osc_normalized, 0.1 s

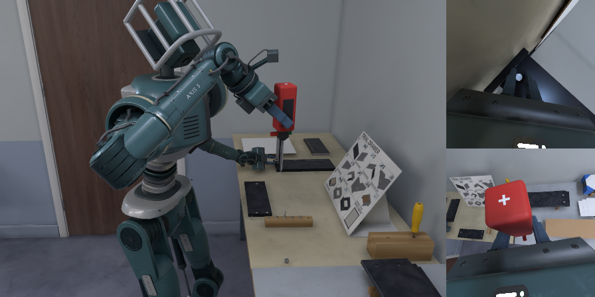R 428 -192 554, 58 42 -70, 58 -81 -1, 42. L 187 753 36, 59 75 -30, -17 48 86, 19. Base. Camera 617 -1070 829, -33 87 -36, 93 36 -1

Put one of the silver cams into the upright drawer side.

[0.000, 0.000, 0.000, 0.000, 0.000, 0.000, 0.42, 0.000, 0.000, 0.000, 0.000, 0.000, 0.000, 0.48, 0.000, 0.000, 0.000]
